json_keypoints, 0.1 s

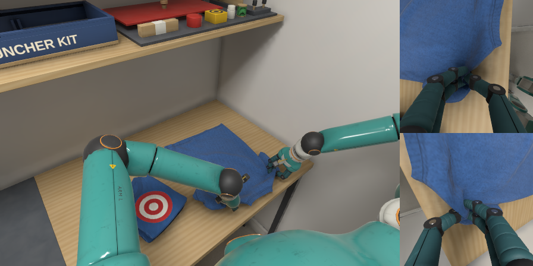R 485 -303 30, 38 14 -92, 90 19 40, 0, tips 0 -7 145, 12 1 147, -12 1 147. L 407 -76 34, 34 -22 -91, -91 -33 -26, 0, tips 0 3 145, 12 -5 146, -12 -5 147. Base. Camera -14 177 738, 72 -25 -65, -30 -95 3
{"right": {"points": [439.8, -319.7, 139.9, 476.0, -304.6, 26.1, 494.0, -300.9, 34.1], "thumb": [0.0, -7.0, 144.9], "index": [11.5, 1.1, 146.6], "middle": [-11.5, 0.7, 146.6]}, "left": {"points": [365.8, -49.6, 143.2, 398.0, -79.6, 31.1, 416.1, -72.9, 36.3], "thumb": [0.0, 2.5, 145.0], "index": [11.5, -4.6, 146.4], "middle": [-11.5, -5.0, 146.7]}, "base": [0.0, 0.0, 0.000]}

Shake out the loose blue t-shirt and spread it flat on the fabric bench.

{"right": {"points": [439.7, -319.8, 137.9, 476.0, -304.6, 24.1, 494.0, -300.9, 32.1], "thumb": [0.0, 23.1, 124.8], "index": [11.5, -24.1, 130.9], "middle": [-11.5, -23.5, 131.2]}, "left": {"points": [366.0, -49.3, 140.3, 398.2, -79.4, 28.2, 416.4, -72.7, 33.4], "thumb": [0.0, -27.6, 123.4], "index": [11.5, 19.2, 132.7], "middle": [-11.5, 19.2, 132.9]}, "base": [0.1, -0.1, 0.000]}
